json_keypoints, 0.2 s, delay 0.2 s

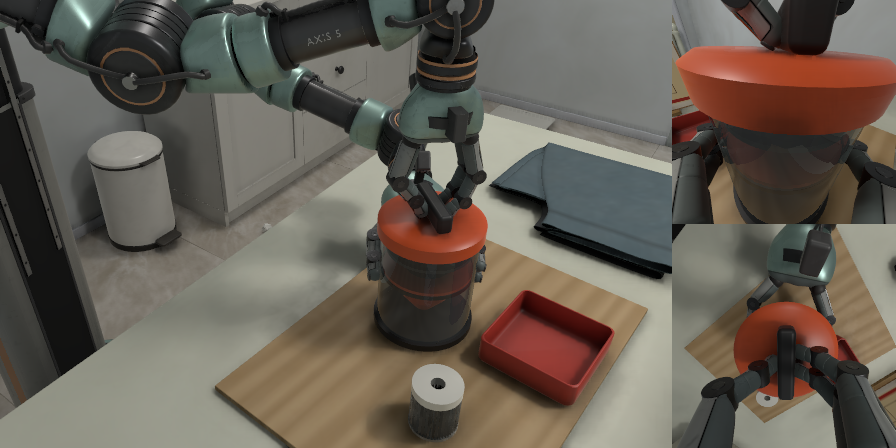R 643 -85 985, 0 0 -100, 83 55 0, 12, tips 0 -12 145, 12 17 146, -12 16 146. L 642 -77 886, 34 -91 -26, -94 -35 0, 110, tips 0 64 146, 12 -63 147, -12 -63 147. Base. Camera 720 -687 1372, -25 78 -57, 95 30 0
{"right": {"points": [642.7, -85.3, 1104.9, 629.4, -93.8, 984.9, 655.7, -76.4, 984.9], "thumb": [0.0, -12.3, 144.6], "index": [11.5, 16.9, 146.3], "middle": [-11.5, 15.7, 146.2]}, "left": {"points": [602.1, 31.3, 917.4, 581.3, -100.0, 886.1, 703.5, -54.6, 886.3], "thumb": [0.0, 64.4, 146.2], "index": [11.5, -63.2, 147.1], "middle": [-11.5, -63.0, 147.1]}, "base": [0.0, 0.0, 0.000]}

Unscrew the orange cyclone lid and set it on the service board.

{"right": {"points": [644.2, -86.7, 1105.9, 641.8, -96.3, 985.9, 645.6, -76.7, 985.9], "thumb": [0.0, 14.8, 127.7], "index": [11.5, -8.4, 134.5], "middle": [-11.5, -9.3, 134.5]}, "left": {"points": [602.3, 31.2, 917.3, 588.3, -97.5, 885.9, 696.9, -57.4, 886.1], "thumb": [0.0, 28.8, 147.0], "index": [11.5, -34.8, 148.5], "middle": [-11.5, -34.6, 148.6]}, "base": [0.2, 0.0, 0.000]}
